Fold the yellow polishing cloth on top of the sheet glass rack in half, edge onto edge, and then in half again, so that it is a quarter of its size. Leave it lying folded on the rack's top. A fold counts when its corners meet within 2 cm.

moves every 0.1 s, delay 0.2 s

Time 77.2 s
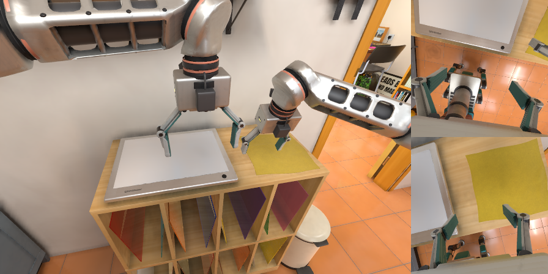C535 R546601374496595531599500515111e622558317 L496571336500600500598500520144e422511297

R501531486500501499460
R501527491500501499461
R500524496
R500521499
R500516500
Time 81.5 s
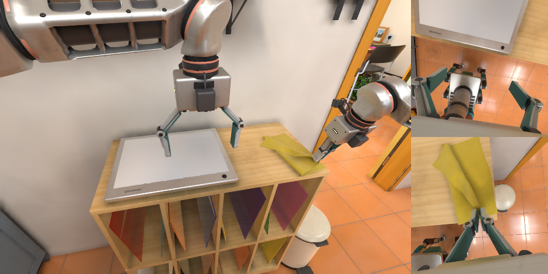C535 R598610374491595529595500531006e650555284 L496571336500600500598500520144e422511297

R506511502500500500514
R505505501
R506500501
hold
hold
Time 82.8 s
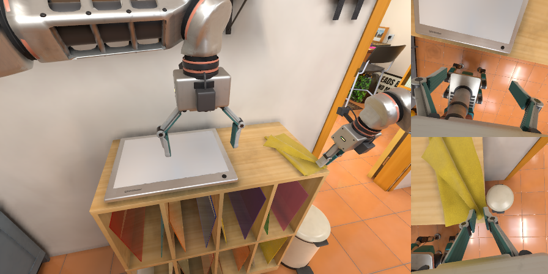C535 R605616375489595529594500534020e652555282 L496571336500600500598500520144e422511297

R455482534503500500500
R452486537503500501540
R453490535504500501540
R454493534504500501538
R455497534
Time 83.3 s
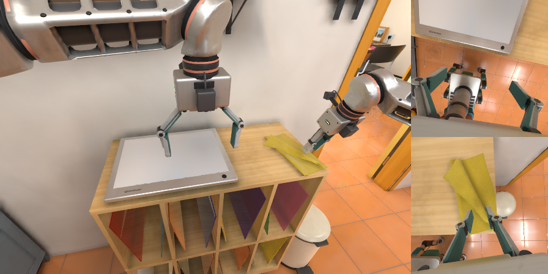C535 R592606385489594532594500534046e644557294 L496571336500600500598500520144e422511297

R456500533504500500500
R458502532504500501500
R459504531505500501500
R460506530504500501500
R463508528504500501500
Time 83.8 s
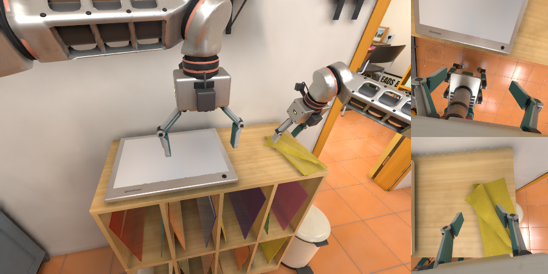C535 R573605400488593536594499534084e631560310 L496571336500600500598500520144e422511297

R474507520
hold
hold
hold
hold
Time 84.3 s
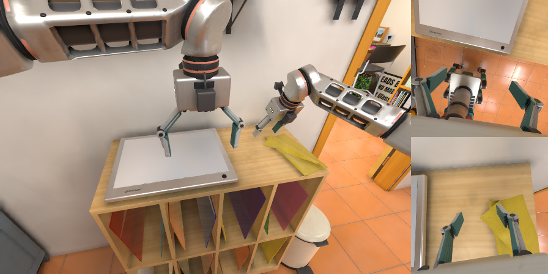C535 R560607410487591540594499534084e619563318 L496571336500600500598500520144e422511297

R505510498500499499460
R509520496501498499460
R510527496500498499460 L500500500
R506526498500498500464
R501521500500499500500
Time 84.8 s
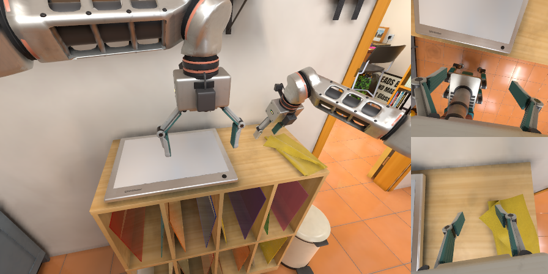C535 R561610410487591540594498535068e620564317 L496571336500600500598500520144e422511297

R500518500
R500511500
R500506499
hold
hold
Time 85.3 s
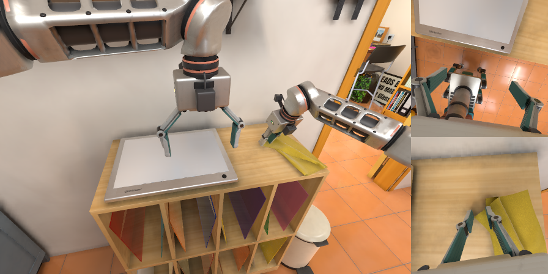C535 R562618409487590541593497537032e621568315 L496571336500600500598500520144e422511297

hold
R502504501499500500490
R505504502499500500490
R507504502499500500490
R508504503499500500490
R507504503499500500490
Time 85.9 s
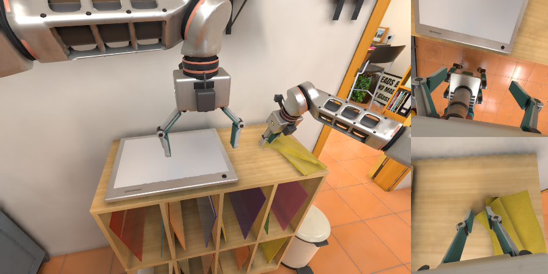C535 R563619409487590541593497537030e622568316 L496571336500600500598500520144e422511298

R508504503499500500490
R506503502500500500494
R505502502500500500495
R503497501499500502495
R504489502499500503500
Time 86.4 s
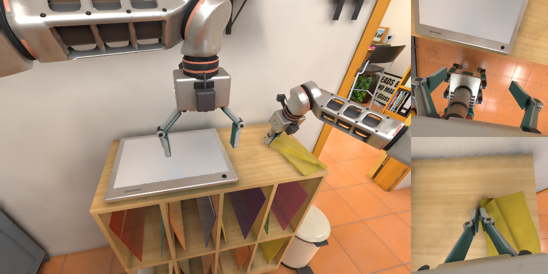C535 R566619411487591540593497537002e622568315 L496571336500600500598500520144e422511297

R509476506500501503500
R514465510
R522462514502500501500
R525466517503500501500
R521478513
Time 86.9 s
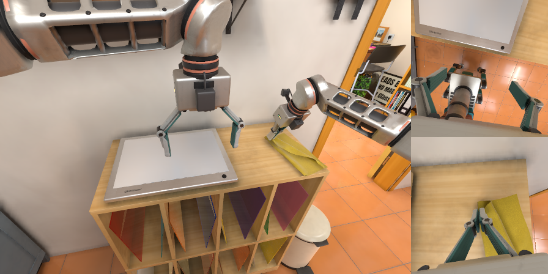C535 R568613412484590540593500537001e623565315 L496571336500600500598500520144e422511297

R511489507
hold
hold
hold
hold
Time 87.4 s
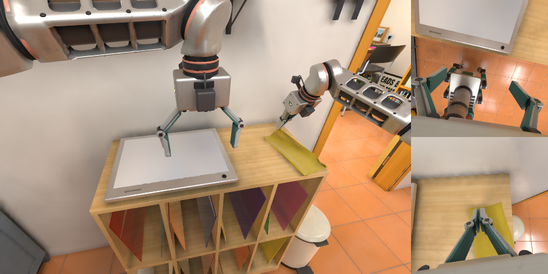C535 R575603417483589543593500537001e624561315 L496571336500600500598500520144e422511297

hold
hold
hold
R509507507499496500500
R518514514498492499500
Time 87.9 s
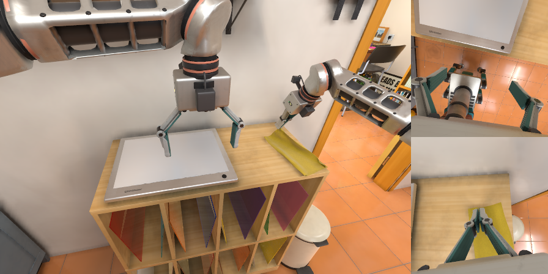C535 R575603417484589543593500537001e624561315 L496571336500600500598500520144e422511297

R525523520497489499500
R524528519498489499500
R520527514499492499500
R515523509
R510516505
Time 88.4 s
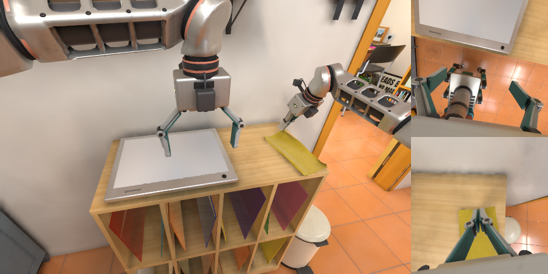C535 R582610422480590538589500546001e620562317 L496571336500600500598500520144e422511297

R506512502500500500516
R502507501
hold
hold
R501500500
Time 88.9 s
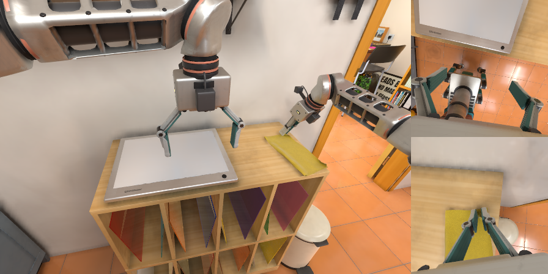C535 R587617425479591537587500549018e619564318 L496571336500600500598500520144e422511297

R505500503
R510500507
R513500511
R514501513
R513502512
R510503510
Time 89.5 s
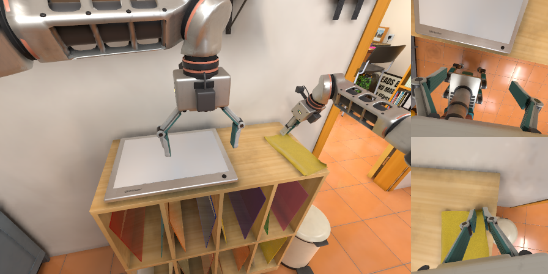C535 R590617427479591537587500549018e616563320 L496571336500600500598500520144e422511297

R507505507
hold
R501495500
R502485494500500499496
R502478478497501498500
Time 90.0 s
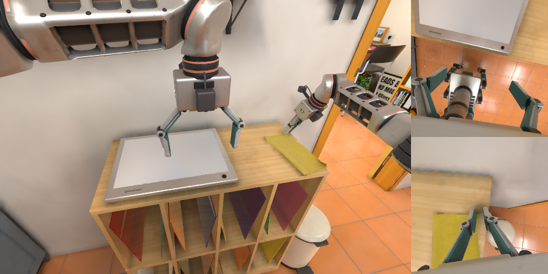C535 R593618430479590537587500550018e612563322 L496571336500600500598500520144e422511297

R502476460495503497482
R502480447492504496500
R503486442491504496500
R503492443490503496500
R503496445490503497500
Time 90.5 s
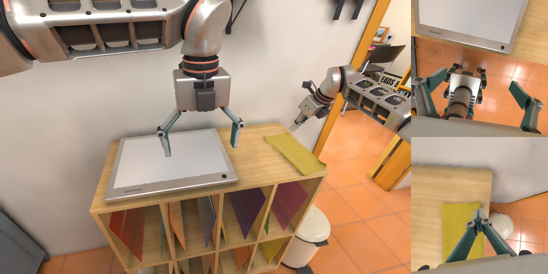C535 R594611420483592534588499547000e623560316 L496571336500600500598500520144e422511297

R503501446490504497500
R503505447491504497500
R502509448490504496500
R502513450490504496500
R502516452490504496500
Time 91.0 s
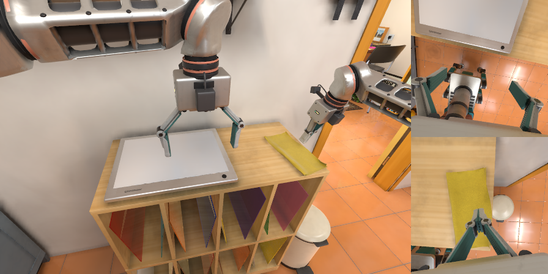C535 R595609397490597523591500542000e635557305 L496571336500600500598500520144e422511297

R504518455491504497500
R509518466493502498500
R516516480496501499500
R521511495
R525506504
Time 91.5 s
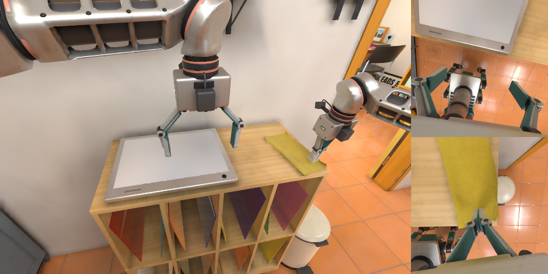C535 R596615377496599511593500537000e642557297 L496571336500600500598500520144e422511297

R524503508
R523503509
R517504507
R511506505
R505505502
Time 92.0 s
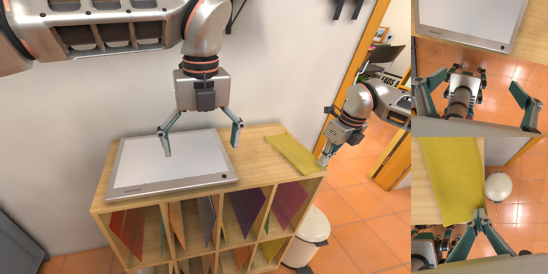C535 R606618377496599510593500537000e644557294 L496571336500600500598500520144e422511297

hold
hold
hold
R501495500
R500487500500501500516
R497477502500507500500
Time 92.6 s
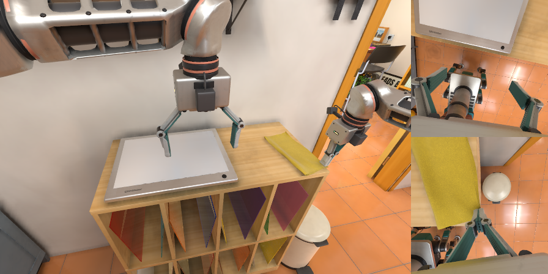C535 R609620379496599510593500537000e644557294 L496571336500600500598500520144e422511297

R493471504499515500526
R487473510498526500500
R484479516497534501513
R481486521497538501500
R481490522497540501509
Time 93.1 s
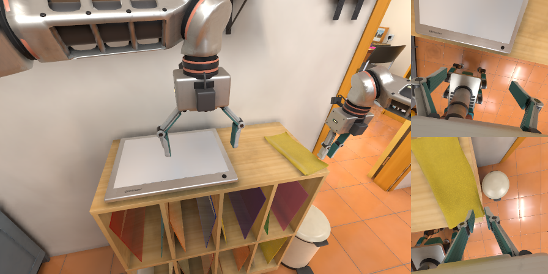C535 R606610380497600509598501518030e643555297 L496571336500600500598500520144e422511297

R481492521497541501500
R481494520498541501510
R482496520498541501500
R482499520498540501500
R483501519497541501500
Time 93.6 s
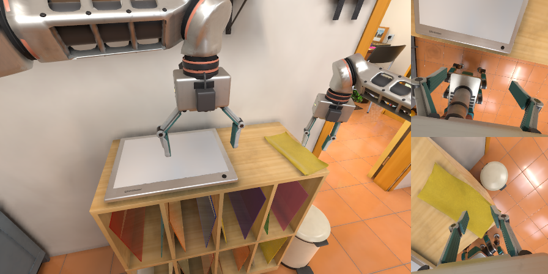C535 R598606389500600505591502459056e633555308 L496571336500600500598500520144e422511297

R483503519497541501500
R484504518497541501500e473499520
R485505517498538500500e476495516
R490504512499527500500e484494511
hold
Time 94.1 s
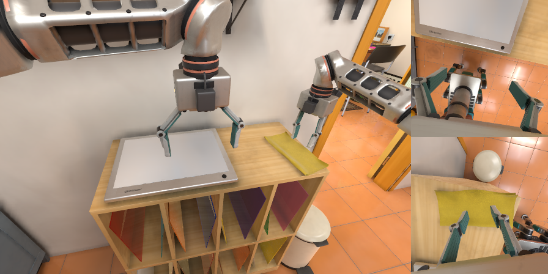C535 R591607397500600500552500414056e621555318 L496571336500600500598500520144e422511297

hold
hold
hold
R497512499500502500500
R495522498500503500500
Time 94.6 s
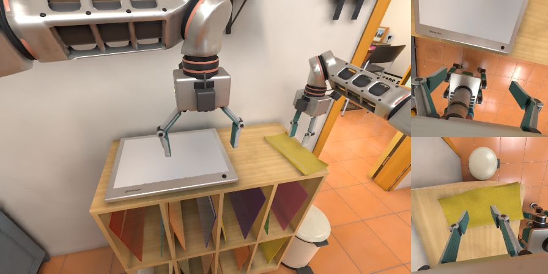C535 R589608400500600500536500407056e616554321 L496571336500600500598500520144e422511297

R495529498
R497527499
R499522500
R500517500
R500511500
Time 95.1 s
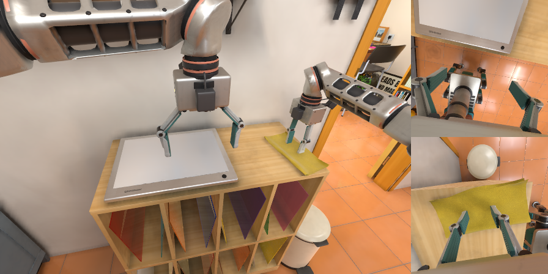C535 R588617399500600500533500406056e616559320 L496571336500600500598500520144e422511297

R501505501500500500480
R502503501
R503503502500500500490
R502503501500500500490
R499504499500500500490
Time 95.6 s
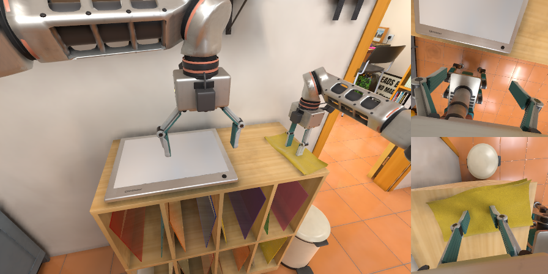C535 R588619400500600500533500406042e616560321 L496571336500600500598500520144e422511298

R496504498500500500490
R494505497500500500490
R496505498500500500490
R498504499499500500490
R499499499499500500490
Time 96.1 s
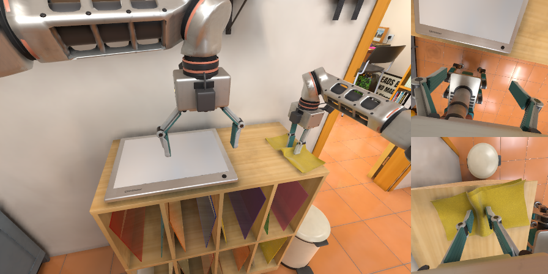C535 R587619399500600501533501406035e617561320 L496571336500600500598500520144e422511298

R500491500500500500490
R500476500502500501490
R500461501505500502490
R498450503509500503482
R495447506512500504500
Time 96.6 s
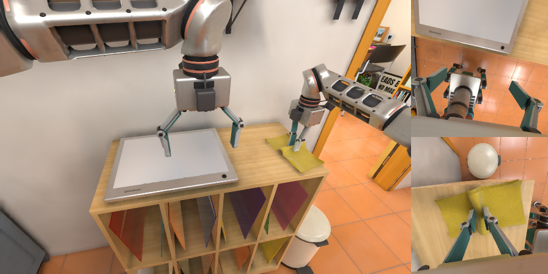C535 R587615399500600501533501406012e617559320 L496571336500600500598500520144e422511297

R489452515516500506500
R483460524518500507500
R476473532519500507500
R474484535518500506500
R480493526513500504500
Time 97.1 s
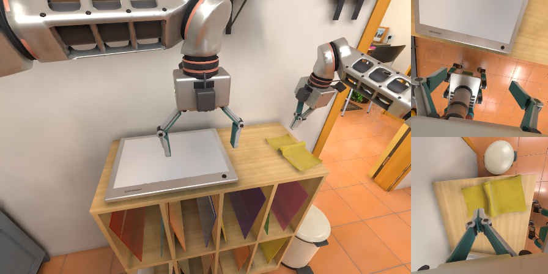C535 R583595405492597522532523408000e622554317 L496571336500600500598500520144e422511298

R490497514
hold
R500500500501500501500
hold
hold
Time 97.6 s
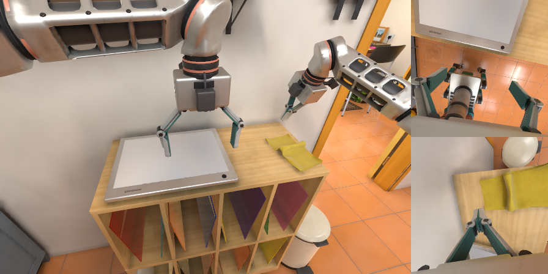C535 R577592413488593535531537412000e620557318 L496571336500600500598500520144e422511297

R505509493495500498540
R510517486490500496540
R514524481486500495540
R515525480485500495540
R515523480484500495517
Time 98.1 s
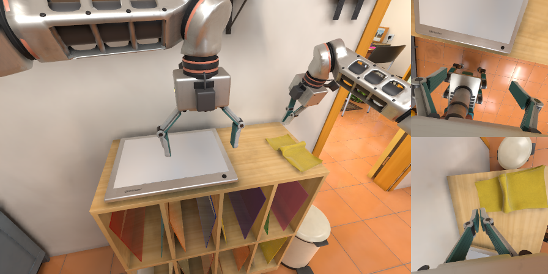C535 R579595410490595529531531410016e621557318 L496571336500600500598500520144e422511297

R514522481484500494500
R514522482484500494500
R513522484485500495500
R509526488490500496500
R504531494495500498500
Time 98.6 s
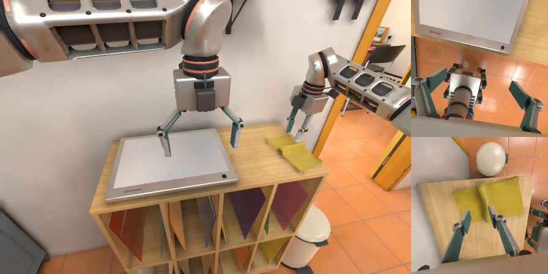C535 R585605402498600507533507406046e618555320 L496571336500600500598500520144e422511297

R501531498
R500526500
R500519500
R500514500
hold
